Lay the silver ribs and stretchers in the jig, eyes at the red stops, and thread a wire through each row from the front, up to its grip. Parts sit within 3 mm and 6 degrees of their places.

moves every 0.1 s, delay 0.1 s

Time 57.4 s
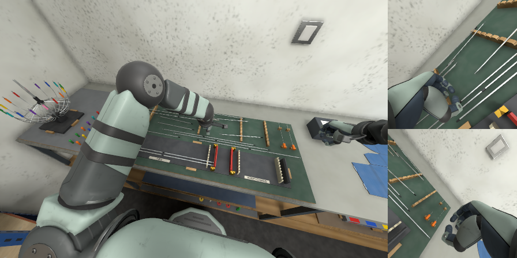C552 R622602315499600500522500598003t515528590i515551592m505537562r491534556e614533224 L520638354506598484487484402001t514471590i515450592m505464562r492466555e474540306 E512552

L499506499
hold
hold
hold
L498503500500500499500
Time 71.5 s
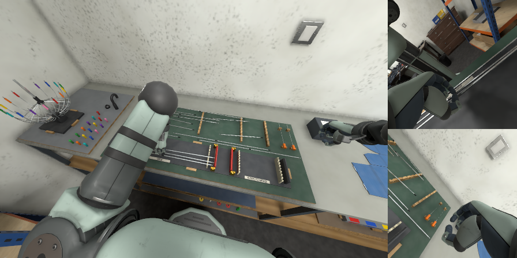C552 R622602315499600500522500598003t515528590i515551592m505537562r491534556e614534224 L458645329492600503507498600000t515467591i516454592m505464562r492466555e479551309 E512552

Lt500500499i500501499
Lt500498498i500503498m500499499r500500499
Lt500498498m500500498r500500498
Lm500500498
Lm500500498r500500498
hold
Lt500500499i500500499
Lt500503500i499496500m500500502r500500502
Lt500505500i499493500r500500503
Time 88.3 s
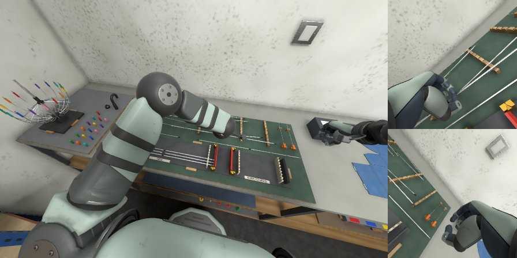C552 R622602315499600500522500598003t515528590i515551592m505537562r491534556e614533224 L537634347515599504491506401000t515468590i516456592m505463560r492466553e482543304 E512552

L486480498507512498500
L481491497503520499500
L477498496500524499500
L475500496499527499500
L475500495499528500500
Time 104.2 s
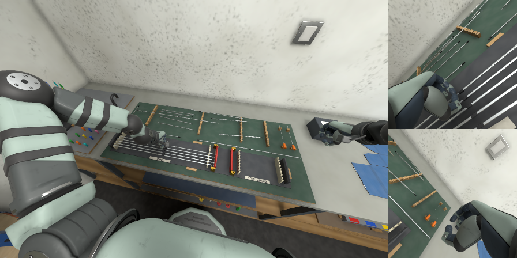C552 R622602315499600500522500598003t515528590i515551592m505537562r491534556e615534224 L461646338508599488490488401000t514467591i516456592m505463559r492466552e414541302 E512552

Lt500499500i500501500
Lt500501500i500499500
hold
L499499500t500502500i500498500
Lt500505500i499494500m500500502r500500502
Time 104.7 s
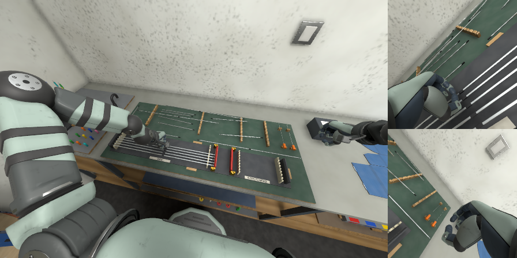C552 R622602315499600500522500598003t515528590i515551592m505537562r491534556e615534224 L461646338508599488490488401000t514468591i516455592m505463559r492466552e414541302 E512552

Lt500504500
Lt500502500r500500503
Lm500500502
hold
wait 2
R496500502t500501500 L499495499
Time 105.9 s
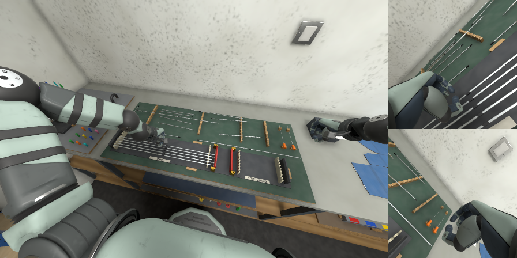C552 R616605322499600501523499597003t515529590i515551592m505537562r491534556e613532231 L460638338508599488490488401002t514471591i515449592m505463562r492466555e412536298 E512552

R465512534504502500500 L470468514503503502500e474495471
R465512535503502500500 L465470516504504502500
R465513535503501500500 L464471516504504501500
R465514535504501500500 L465471516504503502500
R466513535504501501500 L465470516504503502500
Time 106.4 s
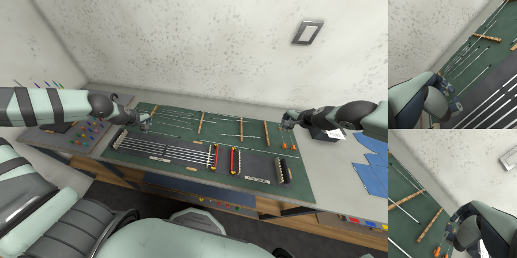C552 R598612342500600507525493597003t515529590i515551592m505537562r491534556e605531253 L444621346504600493485494401002t514471591i515449592m505463562r492466555e398534281 E512552

R467513535504501501500 L467472515504503502500
R467513535504501500500 L472476513504503502500e488508488
R466513535504501500500 L478481511503502501500e484521495
R467513535504502500500 L486487507502501501500e486522499
R467514535503502500500 L491492503e493513500
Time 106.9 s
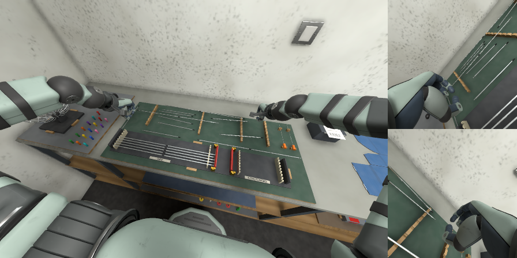C552 R580619360499599513526487596003t515529590i515551592m505537562r491534556e590537275 L429608354501600500480500402002t514471591i515449592m505463562r492466555e389539272 E512552

R468514535503501500500
R469514534504501500500
R473518528
R479523521503501499500
R488527512
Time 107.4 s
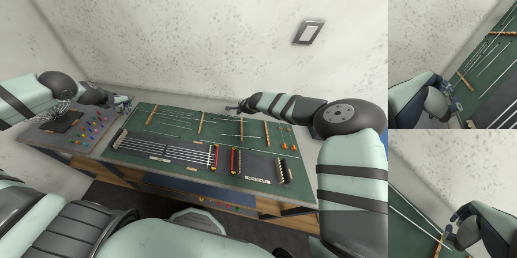C552 R562627380499598519529482594003t515529590i515551592m505537562r491534556e572550290 L426606355501600501479501402002t514471591i515449592m505463562r492466555e388542272 E512552

R497527504501500500500
R501521500 L501498498
R501513498
R501506498
hold
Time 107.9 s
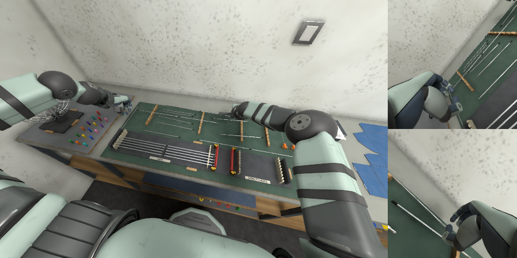C552 R557641385500598521530480594003t515529590i515551592m505537562r491534556e567560294 L426605355501600501479501402002t514471591i515449592m505463562r492466555e388542271 E512552

hold
hold
L501499499
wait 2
R502499499
hold
R501499498
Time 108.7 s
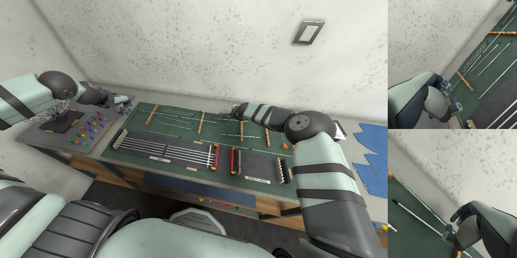C552 R557642385500598521529480593003t515529590i515551592m505537562r491534556e568561294 L426606355501600501479501402002t514471591i515449592m505463562r492466555e388542272 E512552

hold
hold
R500502499
R499506499
R498512499
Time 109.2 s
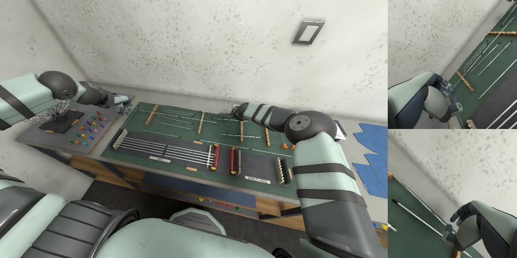C552 R558642385500598521529480593003t515529590i515551592m505537562r491534556e568561294 L426606355501600501479501402002t514471591i515449592m505463562r492466555e388542272 E512552

R497517500501500501500
R498516500
R500513498
R501509498
R501506499
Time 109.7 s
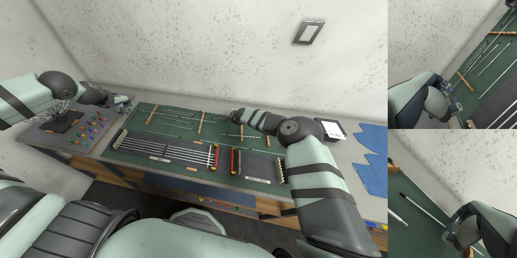C552 R556649385499598522530480593003t515529590i515551592m505537562r491534556e566567295 L426606355501600501479501402002t514471591i515449592m505463562r492466555e388542271 E512552

R500503499
hold
hold
Rt500501500i500498500
Rt500504500i501495500
hold
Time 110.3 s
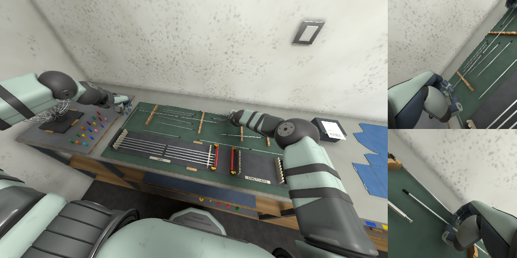C552 R556652385499598522530480593002t515529590i515550592m505537562r491534556e566569295 L426606355501600501479501402002t514471591i515449592m505463562r492466555e388542272 E512552

Rt500504500i501495500
Rt500503500i500495499
Rt500503500
Rt500499500i500499500
Rt500500499i500499499m500500499r500500499
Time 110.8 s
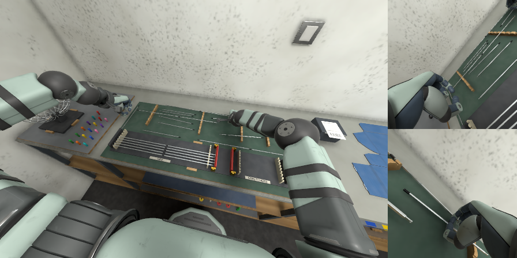C552 R556652385499598522530480593000t515533591i516545592m505537562r491534556e566569295 L426606355501600501479501402002t514471591i515449592m505463562r492466555e388542272 E512552

Rt500501499i500498499m500500498r500500498
hold
Rm500500498r500500498
hold
R501496499
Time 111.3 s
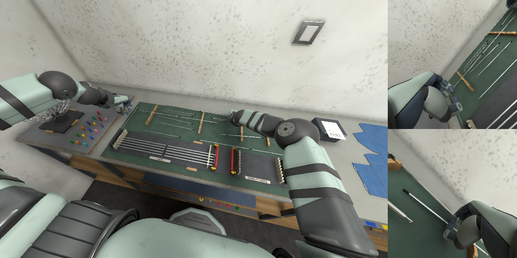C552 R556652385499598522530480593000t515532590i516544592m505537561r491534554e566569295 L426606355501600501479501402002t514471591i515449592m505463562r492466555e388542272 E512552

R501492499
R501489499498500501500
R501486499495499503500
R501481500493499504500
R502477499492499505500
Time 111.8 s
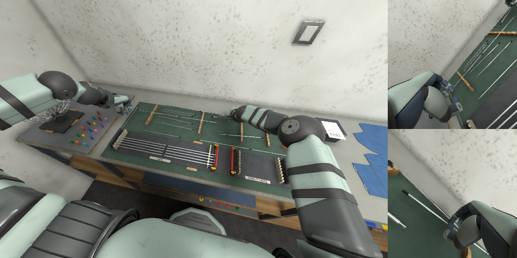C552 R556647385496599517529485594000t514532591i516544592m505537560r491534553e566566295 L426606355501600501479501402002t514471591i515449592m505463562r492466555e388542272 E512552

R502474495490495505500
R504475491490490505500
R505483484494484503500e523487492
R505493477497478501500
R506498472499474501500
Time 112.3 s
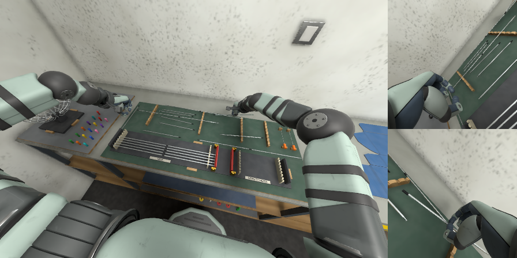C552 R558636380488599500511501599000t514532591i516544592m505537560r491534553e573558292 L426606355501600501479501402002t514471591i515449592m505463562r492466555e388542272 E512552

R506500470500472501500
R506500470500471501500
R505499471500470500500
R506500470500471500500
R506500470500471501500
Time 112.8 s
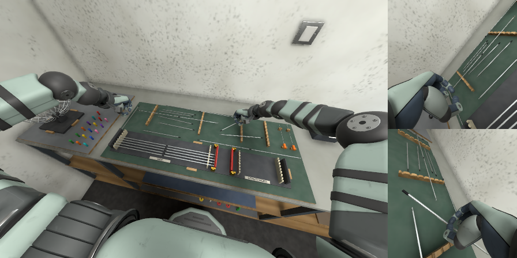C552 R560636364490599493457502590000t514532591i516544592m505537560r491534553e587552285 L425606355501600501479501402002t514471591i515449592m505463562r492466555e388542272 E512552

R506500470500471501500
R507500471500471500500
R506500470500471500500
R506499470500471500500
R506500470500470500500
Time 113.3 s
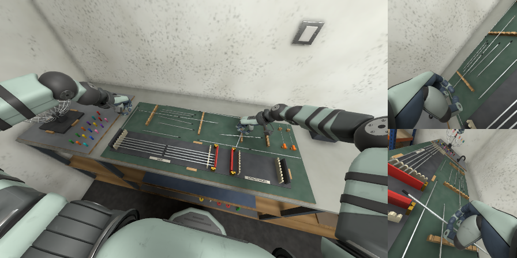C552 R563637350494599489419501559000t514532591i516544592m505537560r491534553e593551281 L425606355501600501479501402002t514471591i515449592m505463562r492466555e388542272 E512552

R506500470500471500500
R506500470500471500500
R506500470500471500500
R506500470499471500500
R505500470499471500500
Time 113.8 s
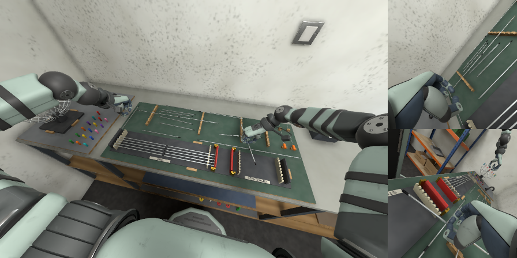C552 R567637334501599488400501506000t514532591i516544592m505537560r491534553e592549280 L425606355501600501479501402002t514471591i515449592m505463562r492466555e388542272 E512552

R505500470500471500500
R506500469500471500500
R506500469500471500500
R506500470500471500500
R506500471500472500500
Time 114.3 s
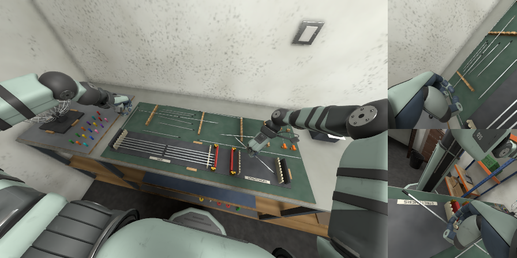C552 R570637316508599490415502447000t514532591i516544592m505537560r491534553e583543283 L425606355501600501479501402002t514471591i515449592m505463562r492466555e388542272 E512552

R506500472500473500500
R505500474500476500500
R505499477500479500500e471492502
R505499480500482500500
R504500483500485500500
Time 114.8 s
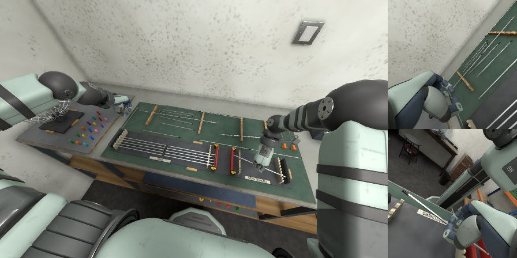C552 R573637303512599495448501414000t514532591i516544592m505537560r491534553e566536285 L426606355501600501479501402002t514471591i515449592m505463562r492466555e388542272 E512552

R503500487500488500500
R502500489500490500500
R502500492500493500500
R502500495500496500500
hold
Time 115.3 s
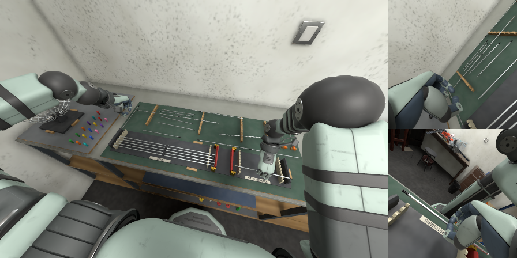C552 R574637297513599496465501406000t514532591i516544592m505537560r491534553e554535285 L426606355501600501479501402002t514471591i515449592m505463562r492466555e388542272 E512552

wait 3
R500500499
hold
R500500499
hold
hold
R501502499
R501504499
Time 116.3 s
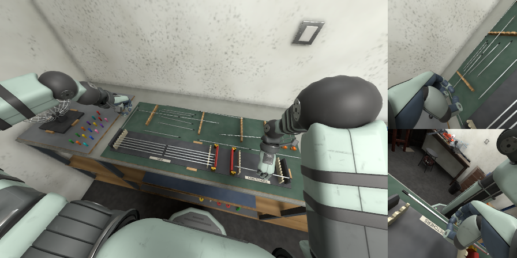C552 R574637297513599497467501406000t514532591i516544592m505537560r491534553e553535285 L426606355501600501479501402002t514471591i515449592m505463562r492466555e388542272 E512552

R501508500501499499500
R501512500501499498500
R501512500
R502511500
R502509499
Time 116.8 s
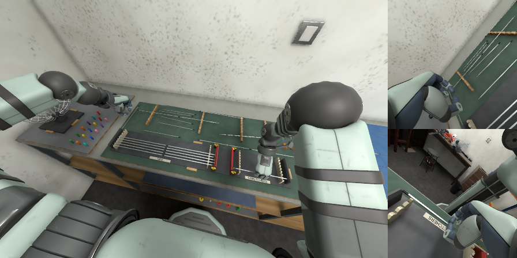C552 R574643298514599497468502405000t514532591i516544592m505537560r491534553e553538287 L426606355501600501479501402002t514471591i515449592m505463562r492466555e388542272 E512552

R501508498
R500506499
R500504499
R501502499
hold
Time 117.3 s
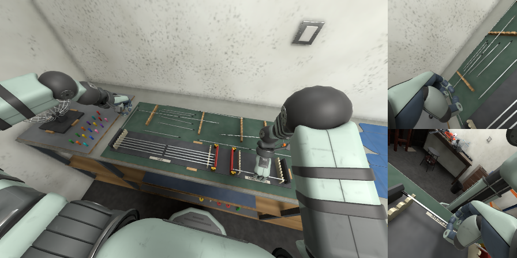C552 R574646298514599497468502405000t514532591i516544592m505537560r491534553e553541289 L426606355501600501479501402002t514471591i515449592m505463562r492466555e388542272 E512552

Rt500501500i500499500
Rt500499500i500501500
hold
Rt500498500i500502500
Rt500496500i499505500m500500501r500500501
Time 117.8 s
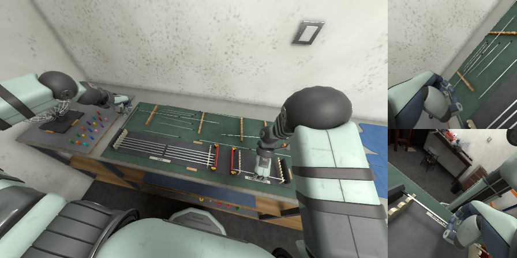C552 R575646298514599497468502405000t514532591i516545592m505537560r491534553e553542289 L426606355501600501479501402002t514471591i515449592m505463562r492466555e388542272 E512552

Ri499506500m500500502
Rt500498500r500500502
Ri500502500
Rm500500501
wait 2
R500495499 L506499498
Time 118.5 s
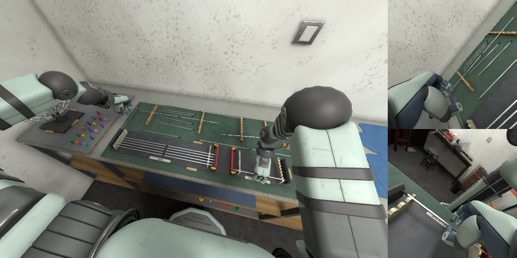C552 R575646298514599497468502405003t514528591i515550592m505537562r491534555e553542289 L426606355501600501479501402002t514471591i515449592m505463562r492466555e388542272 E512552

R500489499 L512499496e501502505
R501479499 L521499494500501500500e502504509
R501470498 L531500492e505502513
R500464498 L541500489e511496518
R500462499 L547500488e519486520
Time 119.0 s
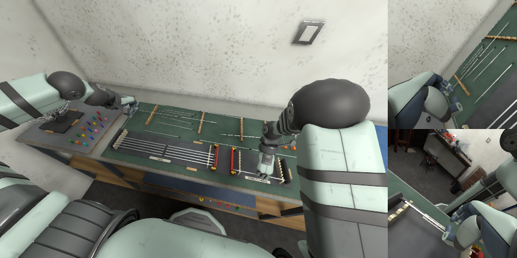C552 R575638298514599497468502405003t514528591i515550592m505537562r491534555e552535286 L434606353501600501479501402002t514471591i515449592m505463562r492466555e389543275 E512552

R501464499 L549499488e527477521
R501468499 L549499488e531476520
R500476499 L543500489
R500485499 L534500491
R500493499 L523499494
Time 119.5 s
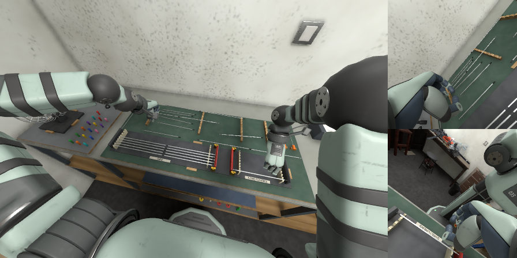C552 R574619298515599497467502405003t514528591i515550592m505537562r491534555e551524277 L459606348500600501479501402002t514471591i515449592m505463562r492466555e403532286 E512552

L514499496
L506500497
hold
hold
hold
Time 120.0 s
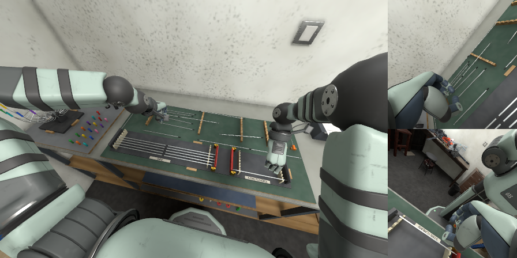C552 R574618298515599497467502405003t514528591i515550592m505537562r491534555e551523276 L467606346501600501479501402002t514471591i515449592m505463562r492466555e409529288 E512552

hold
L501498499
hold
hold
hold
B500502500
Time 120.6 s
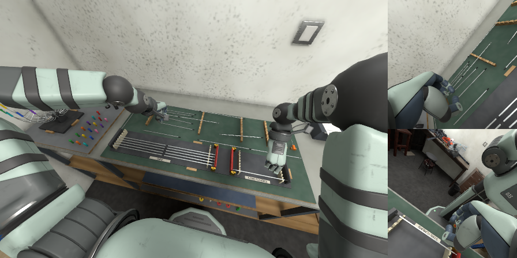C552 R574618298515599497467502406003t514528591i515550592m505537562r491534555e551523276 L467605346501600501479501402002t514471591i515449592m505463562r492466555e409529288 E512552

B500509500
R500499499 B500519500
B500529500
B501538500
B501546500
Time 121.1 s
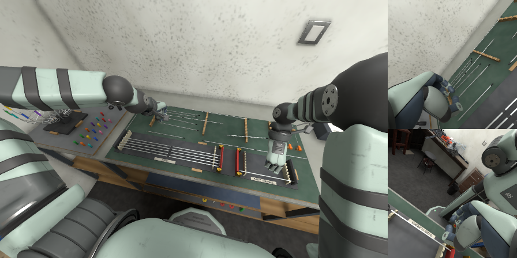C552 R574618298514599497467502406003t514528591i515550592m505537562r491534555e550523277 L466605346500600501479501402002t514471591i515449592m505463562r492466555e407529288 E512552

B501552500
B501556500
B501559500
B500560500
B500561500
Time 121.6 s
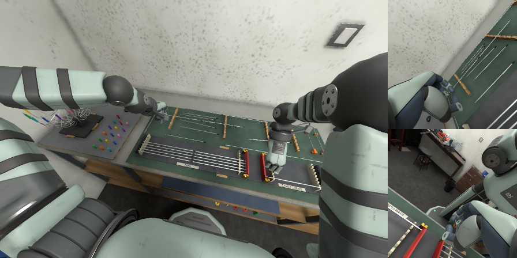C552 R574618298515599497467502406003t514528591i515550592m505537562r491534555e555523275 L467605346501600501479501402002t514471591i515449592m505463562r492466555e412529287 E512552

B501559500
B501555500
B501550501
B501544500
B501536500
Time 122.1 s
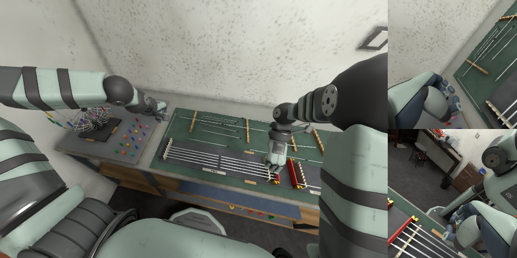C552 R575617297515599497467502405003t514528591i515550592m505537562r491534555e555523275 L467605346501600501479501402002t514471591i515449592m505463562r492466555e412529287 E512552

B500527500
B500518500
B500508500
hold
hold
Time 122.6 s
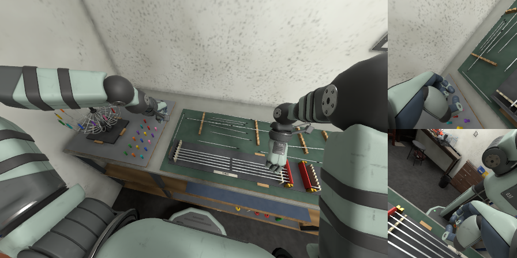C552 R575617297515599497467502406003t514528591i515550592m505537562r491534555e553523276 L468605346501600501479501402002t514471591i515449592m505463562r492466555e410529288 E512552

R501501499 L501500499 B500500500
R498506499e501508501 L498507499e499508501
R498514499e501516501 L498515499e500516501
R500521499e501522502 L499522499e501521502
R501525499e501524504 L501524499e501522503
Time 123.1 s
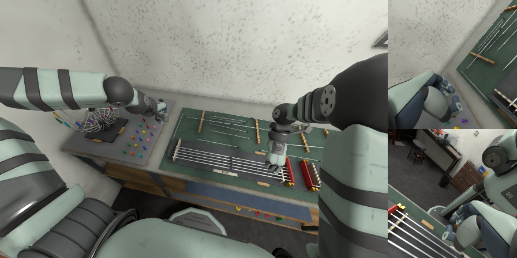C552 R575618298515599497467502405003t514528591i515550592m505537562r491534555e552522277 L467606346501600501479501402002t514471591i515449592m505463562r492466555e409528288 E512552

R501523499e501523503 L502522499e501521503
R501519499e501521501 L501518499e501520501
R500517499e501520500 L500516499e501519500
R500513498e502517497 L500512499e500518498
hold
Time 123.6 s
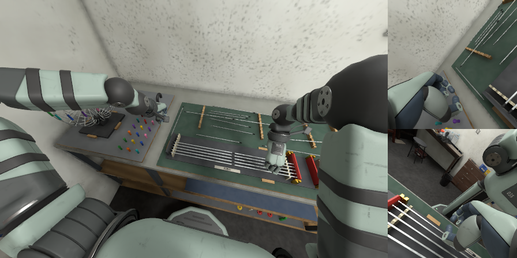C552 R574619298515599497467502406003t514528591i515550592m505537562r491534555e551524277 L467607346501600501479501402002t514471591i515449592m505463562r492466555e409529289 E512552

hold
L501499498
hold
hold
R501500502500503500500 L501496499
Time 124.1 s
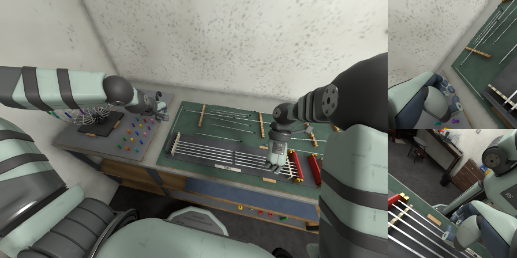C552 R574618298515599497467502405003t514528591i515550592m505537562r491534555e551523276 L467605346501600501479501402002t514471591i515449592m505463562r492466555e409529288 E512552

R502500505500506500500 L503490498
R503499511500511500500 L505481497
R504499516500517500500 L507473497
R506499523500524500500 L508470497
R508498529500529500500 L508472497
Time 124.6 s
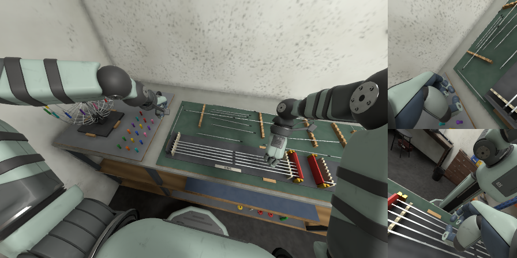C552 R576617304514599494448502415003t514528591i515550592m505537562r491534555e563524277 L469596345501600501478501402002t514471591i515449592m505463562r492466555e410525285 E512552

R509498534500535501500 L506479498
R509498538501540501500 L504486498500499500500
R510497540501541500500
R509496540500542500500
R508497540500542500500 L499500499
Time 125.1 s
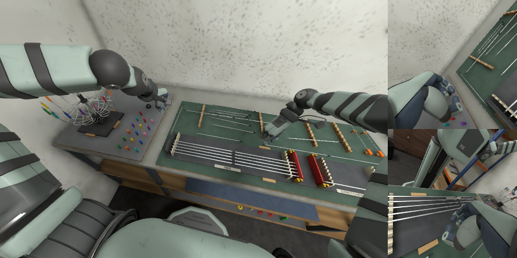C552 R580616324506599487404502471003t514528591i515550592m505537562r491534555e590537274 L471588345501600501479501402002t514471591i515449592m505463562r492466555e412521282 E512552

R509497540501542499500
R509497540501542499500
R509497539501542500500
R509497539501542500500
R509497540501542499500
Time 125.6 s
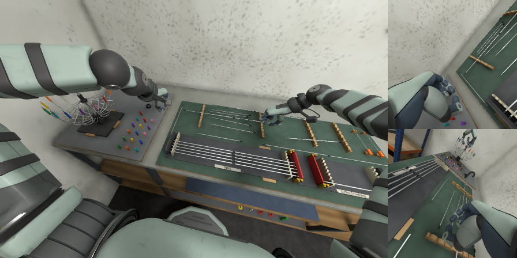C552 R586615346495599487413502550003t514528591i515550592m505537562r491534555e599545273 L471588345501600501479501402002t514471591i515449592m505463562r492466555e412521282 E512552

R508497540501541499500
R507497539501541499500
R507497539500542498500e486506514
R508497540500542498500e479509519
R508498538501540498500
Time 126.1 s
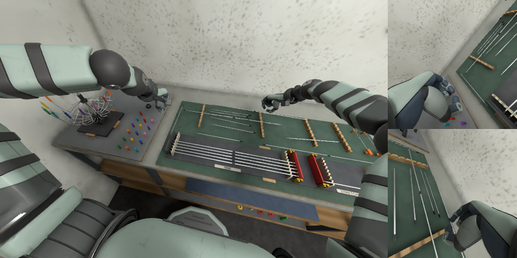C552 R591613369488599494476503597003t514528591i515550592m505537562r491534555e595547277 L471588345501600501479501402002t514471591i515449592m505463562r492466555e412521282 E512552

R507499536501538498500
R506505531500532498500
R504512525500525498500
R500521514500515498500
R498525505500506499500
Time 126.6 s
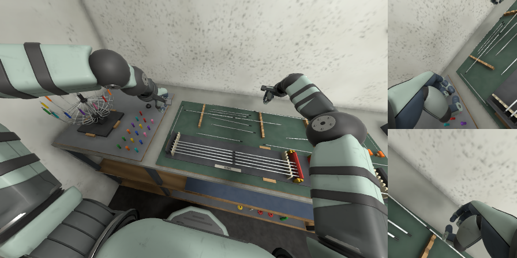C552 R595615385488599501533503594003t514528591i515550592m505537562r491534555e578559291 L471588345501600501479501402002t514471591i515449592m505463562r492466555e413521282 E512552

R499521500
R500514498
R499506497501500499500
hold
hold
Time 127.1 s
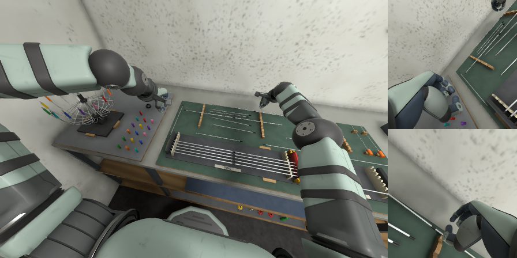C552 R595625387490599502539502592003t514528591i515550592m505537562r491534555e575566293 L471588345501600501479501402002t514471591i515449592m505463562r492466555e412521282 E512552

hold
hold
L500499499
hold
R499499497
hold
R500498497
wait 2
